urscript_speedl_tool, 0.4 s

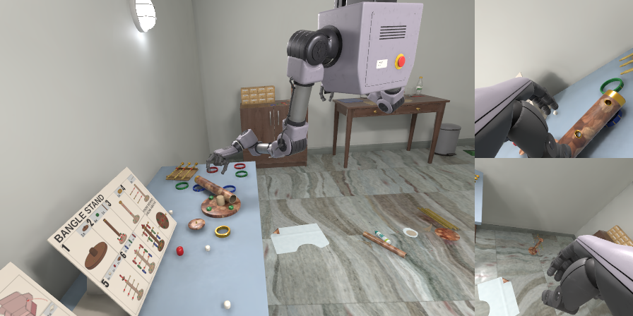R 515 278 1587, 0 100 0, -69 0 73, 23, tips 15 28 124, 22 65 126, 5 66 125, -11 40 66, -27 37 60. L -141 506 1163, -37 89 -25, 83 44 34, 59, tips 15 -10 124, 24 -83 126, 5 -84 125, -11 -40 66, -27 -38 59. Base. Camera 1380, -3 36 93, 100 7 0

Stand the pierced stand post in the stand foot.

speedl(in_tool([0.000, 0.000, 0.000, 0.00, 0.00, 0.00]), a=5) # right
rq_move(194) # right
set_thumb([0.000, 0.000, 0.000]) # right
set_index([0.000, 0.000, 0.000]) # right
set_middle([0.000, 0.000, 0.000]) # right
set_ring([0.000, 0.000, 0.000]) # right
set_little([0.000, 0.000, 0.000]) # right
speedl(in_tool([0.000, 0.008, 0.070, 0.04, -0.12, -0.49]), a=5) # left
rq_move(99) # left
set_thumb([0.000, 0.000, 0.000]) # left
set_index([0.000, 0.000, 0.000]) # left
set_middle([0.000, 0.000, 0.000]) # left
set_ring([0.000, 0.000, 0.000]) # left
set_little([0.000, 0.000, 0.000]) # left
set_base([0.000, 0.000, 0.000])
